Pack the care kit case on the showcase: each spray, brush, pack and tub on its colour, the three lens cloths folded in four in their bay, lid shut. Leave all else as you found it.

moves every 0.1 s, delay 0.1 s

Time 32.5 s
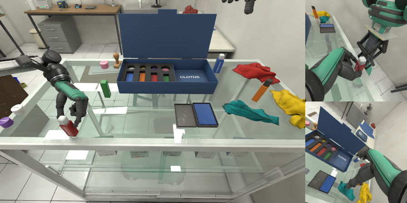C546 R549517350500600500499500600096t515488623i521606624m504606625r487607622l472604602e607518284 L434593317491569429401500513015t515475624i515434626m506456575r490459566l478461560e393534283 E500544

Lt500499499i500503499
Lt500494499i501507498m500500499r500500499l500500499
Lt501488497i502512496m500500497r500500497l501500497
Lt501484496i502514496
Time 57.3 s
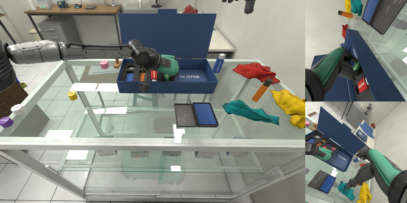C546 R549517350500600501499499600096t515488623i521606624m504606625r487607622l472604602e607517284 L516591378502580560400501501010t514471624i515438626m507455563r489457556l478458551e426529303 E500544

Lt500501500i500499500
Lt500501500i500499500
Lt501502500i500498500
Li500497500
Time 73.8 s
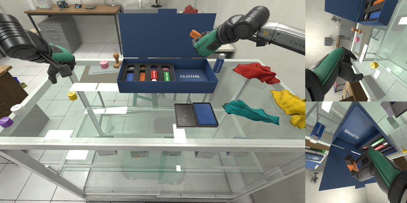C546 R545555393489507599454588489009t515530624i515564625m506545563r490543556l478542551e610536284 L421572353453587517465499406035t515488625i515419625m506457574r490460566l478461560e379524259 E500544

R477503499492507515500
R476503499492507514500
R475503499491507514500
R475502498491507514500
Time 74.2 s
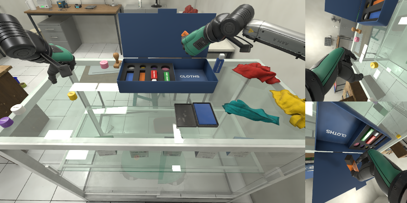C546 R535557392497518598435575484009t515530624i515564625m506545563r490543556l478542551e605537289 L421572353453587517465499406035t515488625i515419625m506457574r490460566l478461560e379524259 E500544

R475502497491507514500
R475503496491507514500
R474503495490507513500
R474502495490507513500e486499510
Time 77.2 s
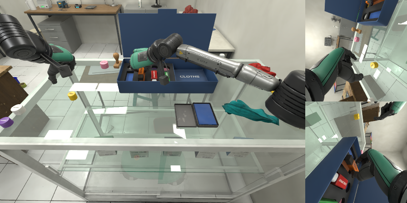C546 R487585382499576565400501498009t515530624i515564625m506545563r490543556l478542551e578550302 L421572353453587517465499406035t515488625i515419625m506457574r490460566l478461560e379524259 E500544

R501503498501498498500
R500504498
R500505498500499499500
R500506498
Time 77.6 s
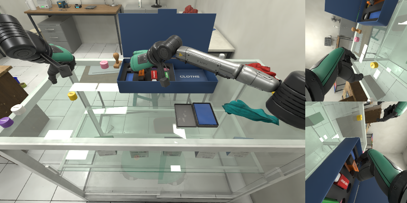C546 R487586381499575566400503496009t515530624i515564625m506545563r490543556l478542551e578550302 L421572353453587517465499406035t515488625i515419625m506457574r490460566l478461560e379524259 E500544

R500506499
R500504500
R500503500
hold
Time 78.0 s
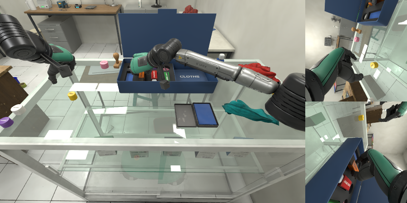C546 R487589381500575566400503496009t515530624i515564625m506545563r490543556l478542551e578551302 L421572353453587517465499406035t515488625i515419625m506457574r490460566l478461560e379524259 E500544

hold
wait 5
Rt501505499i501494499
Rt501500500i500499500
Rt500499500i500501500
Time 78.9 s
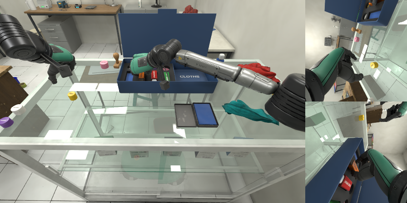C546 R487589381500575566400503496010t516529624i515565626m506545563r490543556l478542551e578551301 L421572353453587517465499406035t515488625i515419625m506457574r490460566l478461560e379524259 E500544

R500499500t500498500i500501500
Rt500498500i500502500
Rt500497500i500503500
Ri500503500
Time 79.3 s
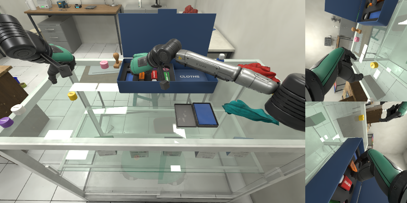C546 R487589381500575566400503496014t516526624i515567626m506545563r490543556l478542551e578551302 L421572353453587517465499406035t515488625i515419625m506457574r490460566l478461560e379524259 E500544

Ri500503500m500499505r500498504l500498504
Rt500499500m500500506r500499504l500499503
Rm500500506r500498507l501498506
Rm500500503r500499504
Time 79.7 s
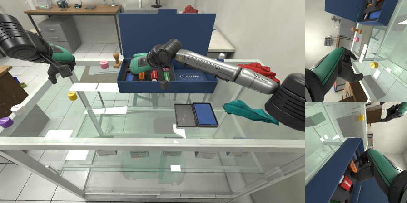C546 R487589381500575566400503496017t515525624i515570626m506545569r490541560l478540555e578551302 L421572353453587517465499406035t515488625i515419625m506457574r490460566l478461560e379524259 E500544

Rt500499500m500500502r500500503l500500503
Rm500500502r500500502l500500502
Rm500500502r500500502
Rm500500502r500500502
Rm500500502r500500502l501500501
Rr500499501
R500497499m500500502l500500501
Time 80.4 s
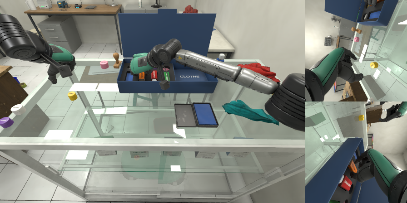C546 R487589381500575566400503496018t515524624i515570626m506544573r490540566l479539559e578551302 L421572353453587517465499406035t515488625i515419625m506457574r490460566l478461560e379524259 E500544

R500493498
R500488497m500499501
R500484497
R500481496
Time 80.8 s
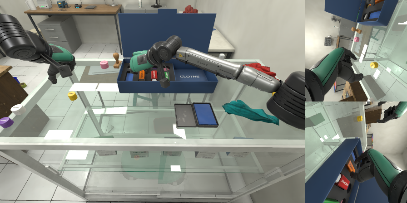C546 R487584380500575566400503496017t515524624i515570626m506543574r490540566l478539560e579549302 L421572353453587517465499406035t515488625i515419625m506457574r490460566l478461560e379524259 E500544

R500480496
R500482496
R500486497
R500491498
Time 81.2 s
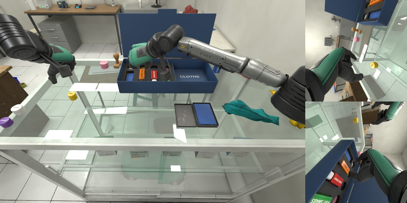C546 R487577379500575566400503496017t515524624i515570626m506543574r490540566l478539560e579547302 L421572353453587517465499406035t515488625i515419625m506457574r490460566l478461560e379524259 E500544

hold
hold
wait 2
R501494498t500497500i500502499
R503488497t500492500i500508499
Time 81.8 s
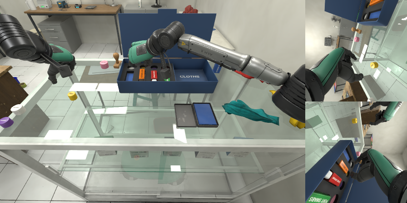C546 R487575378500575566400503496018t515523624i515570626m506543574r490540566l478539560e580546302 L421572353453587517465499406035t515488625i515419625m506457574r490460566l478461560e379524259 E500544

R506480496501500500500t500490500i500510500
R508478495501499499500e508487499
R510482497503497495500
R512489501505495490500
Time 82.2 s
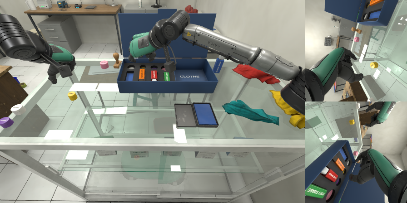C546 R490567377500574568400506494032t515514624i515580626m506543574r490540566l478539560e583541302 L421572353453587517465499406035t515488625i515419625m506457574r490460566l478461560e379524259 E500544

R514496504506494487500
R514500506507494487500
R515502506507493486500
R515502506507493486500
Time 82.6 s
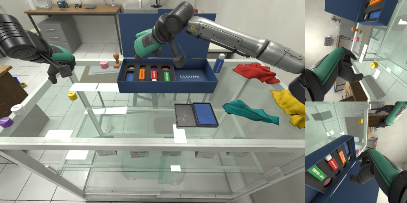C546 R497567379507566575404526486033t515514624i515580626m506543574r490540566l478539560e584538301 L421572353453587517465499406035t515488625i515419625m506457574r490460566l478461560e379524259 E500544

R516500506507493486500
R516500506507493485500
R516501506506492485500
R515500506506492486500
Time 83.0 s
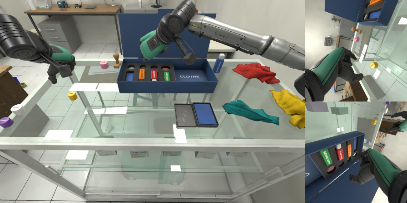C546 R503567382511555582414547480033t515514624i515580626m506543574r490540566l478539560e585536301 L421572353453587517465499406035t515488625i515419625m506457574r490460566l478461560e379524259 E500544

R516499505506493486500
R516499505506493485500
R516499505505492485500
R516499506504492485500
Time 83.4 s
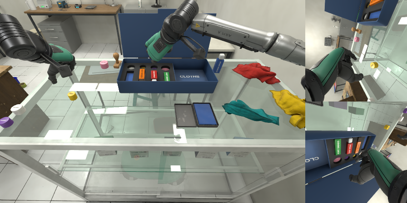C546 R511566385512544589431568476033t515514624i515580626m506543574r490540566l478539560e586534301 L421572353453587517465499406035t515488625i515419625m506457574r490460566l478461560e379524259 E500544

R516498506504493485500
R516498505504493485500
R516498505504492485500
R516498504503492485500
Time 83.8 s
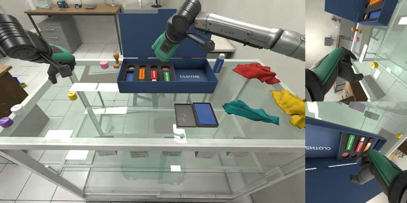C546 R517565388511537592448581474033t515514624i515580626m506543574r490540566l478539560e587531300 L421572353453587517465499406035t515488625i515419625m506457574r490460566l478461560e379524259 E500544

R517498504503492485500
R517497504502492485500
R516498504502492484500e502489498
R516498504502493484500e502491498
